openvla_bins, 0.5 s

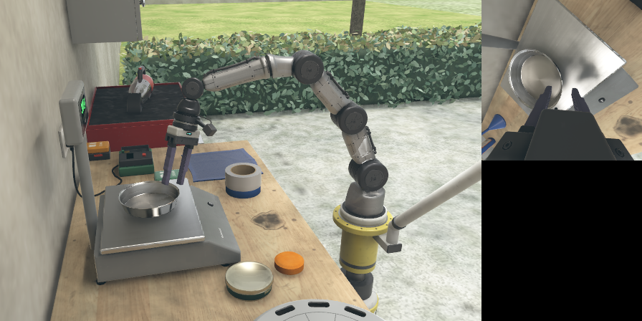R -174 50 1160, -23 96 14, 62 4 78, 40. Camera 659, 0 -92 -39

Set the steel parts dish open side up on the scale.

168 86 124 128 128 128 129
